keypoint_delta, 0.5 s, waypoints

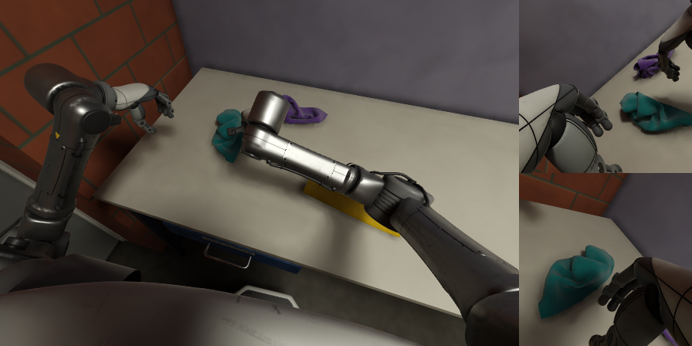R -28 513 486, -2 100 4, -26 -4 96, 41, tips 14 22 134, 25 79 136, 6 80 135, -12 80 131. L -278 419 467, 9 98 17, -46 19 -87, 47, tips 13 -19 134, 25 -82 135, 7 -83 136, -11 -83 131. Base. Head 12 55. Camera 1437, 0 82 57, 100 0 0

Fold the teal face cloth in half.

R432541521493499501516500496t500500500i500500500m500499500r500500500 L477486488498501498514498499t500501500i500499500m500500500r500499500 B500500500 E500500
